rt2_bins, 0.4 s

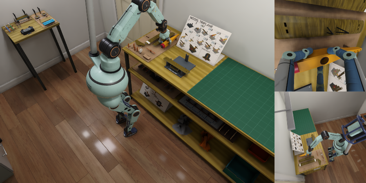R 584 133 848, 34 7 -94, 90 -32 30, 47, tips 0 -31 146, 27 14 146, -29 16 147. Base. Camera -402 -1114 2016, 29 57 -77, 86 -50 -4

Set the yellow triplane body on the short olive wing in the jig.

0 116 125 163 130 130 128 196 128 128 128 128 129 128 128 128 128 128 128 128
